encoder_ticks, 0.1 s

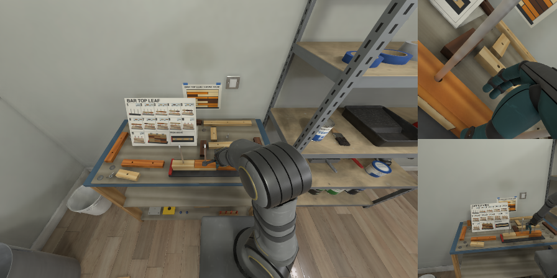R joints -47 14 -28 133 -98 5 118, 443 116 85, 0 2 -100, 100 0 0, 54, tips 13 5 104, 17 72 105, 3 72 105. Torso joints 590. Base. Head 0 47. Camera 19 159 712, 68 0 -73, 0 -100 0
1512,2208,1724,3561,933,2109,3389,54,13,5,104,17,72,105,3,72,105,590,0,0,2048,2048,2582

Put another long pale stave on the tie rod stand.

1634,2129,1857,3535,1448,2181,2841,55,13,5,104,17,72,105,3,73,105,590,0,0,2048,2048,2582
